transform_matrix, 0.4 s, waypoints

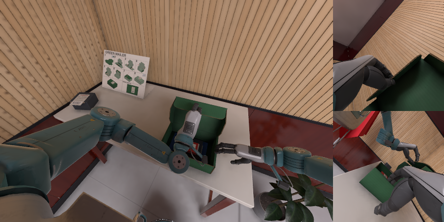R 471 -122 845, 7 50 -86, 0 87 50, 80, tips 15 -1 124, 21 94 125, 4 94 125. L 532 46 1010, 95 0 -31, -31 -1 -95, 0, tips 16 -41 124, 20 -54 125, 7 -56 126. Base. Head 22 44. Camera 144 31 1363, 67 27 -69, 37 -93 0
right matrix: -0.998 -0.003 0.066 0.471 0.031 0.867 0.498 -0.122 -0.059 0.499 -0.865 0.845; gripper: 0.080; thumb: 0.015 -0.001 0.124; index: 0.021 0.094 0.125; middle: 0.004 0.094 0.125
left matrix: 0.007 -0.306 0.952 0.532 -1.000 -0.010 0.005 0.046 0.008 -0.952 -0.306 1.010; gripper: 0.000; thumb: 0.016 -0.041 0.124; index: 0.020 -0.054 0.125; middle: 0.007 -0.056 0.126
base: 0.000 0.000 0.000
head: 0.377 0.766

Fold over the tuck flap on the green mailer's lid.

right matrix: -0.998 0.001 0.062 0.471 0.030 0.884 0.466 -0.124 -0.055 0.467 -0.882 0.834; gripper: 0.065; thumb: 0.015 0.000 0.124; index: 0.022 0.085 0.126; middle: 0.004 0.088 0.125
left matrix: -0.002 -0.342 0.940 0.535 -1.000 0.001 -0.002 0.044 -0.001 -0.940 -0.342 0.993; thumb: 0.016 -0.040 0.124
head: 0.375 0.766
